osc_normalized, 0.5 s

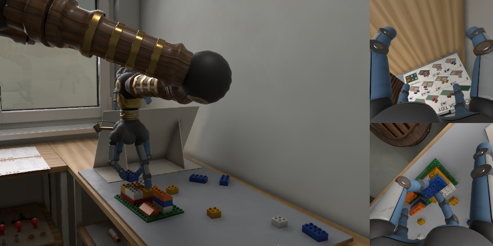R 462 -34 105, 0 0 -100, 100 7 0, 25, tips 0 -21 178, 127 0 173, 0 23 178, -116 0 177. L 725 555 253, 10 -23 -97, 92 38 0, 195, tips 0 110 179, 110 0 179, 0 -110 179, -110 0 179. Base. Camera 34 -1056 469, 52 84 -18, 85 -52 2

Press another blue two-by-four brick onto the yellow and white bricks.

[-0.025, 0.000, -0.146, 0.000, 0.000, 0.000, 0.90, 0.000, 0.000, 0.000, 0.000, 0.000, 0.000, 0.000, 0.000, 0.000, 0.000, 0.000, 0.000, 0.000, 0.000, 0.000, 0.000, 0.000, 0.000, -1.00, 0.000, 0.000, 0.000, 0.000, 0.000, 0.000, 0.000, 0.000, 0.000, 0.000, 0.000, 0.000, 0.000, 0.000, 0.000]
